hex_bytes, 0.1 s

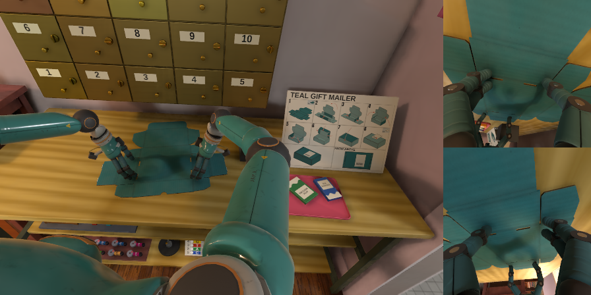R -71 629 599, -38 92 -3, -2 -4 -100, 84, tips 0 -52 146, 12 49 146, -12 50 147. L -320 629 593, 36 93 8, -30 4 95, 84, tips 0 51 146, 12 -49 146, -12 -50 147. Base. Camera 651, 3 66 75, 100 -4 0

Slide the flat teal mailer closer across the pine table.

7F884E8088008008005488008008008008008008008008008187CE7F78087FE81A53C800800800800800800800800800800800800
